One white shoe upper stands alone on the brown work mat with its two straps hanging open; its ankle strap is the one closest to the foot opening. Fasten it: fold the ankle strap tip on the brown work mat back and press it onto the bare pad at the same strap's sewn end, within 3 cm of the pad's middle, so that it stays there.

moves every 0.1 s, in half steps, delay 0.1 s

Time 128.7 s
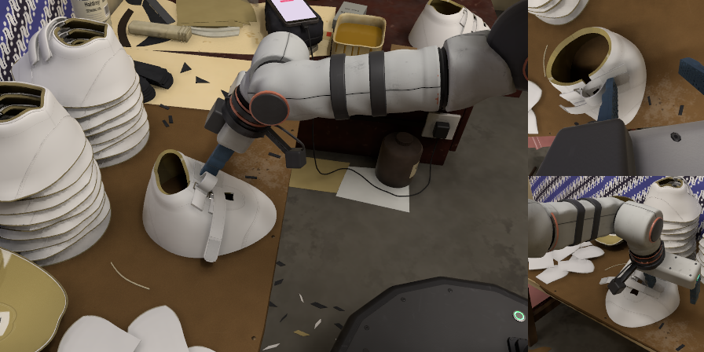C546 R480630378453588505510500600089e565560352

hold
hold
hold
hold
R503490499502500505500
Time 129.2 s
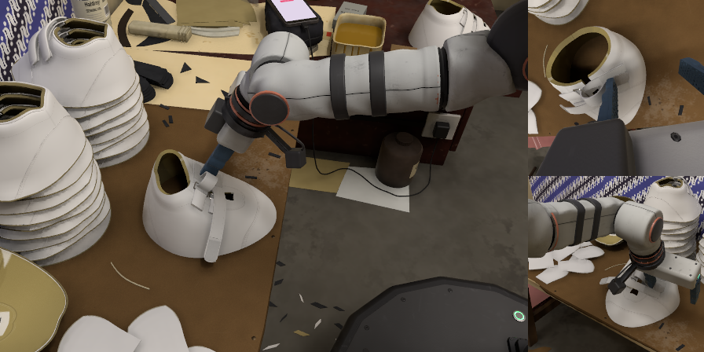C546 R480630378453588505510500600089e565560352

R507480499502500510500
R510474498501500512500
R514474498500498509500
R519472499500498500500
R519472499499500493500
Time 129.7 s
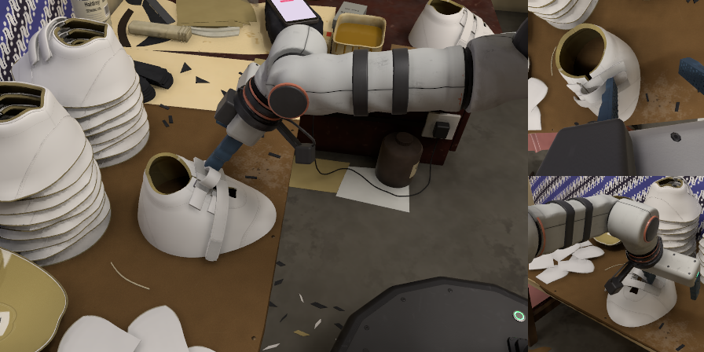C546 R482626378448585505510500600089e572560351

R510484498499500493500
R503496499
hold
hold
hold
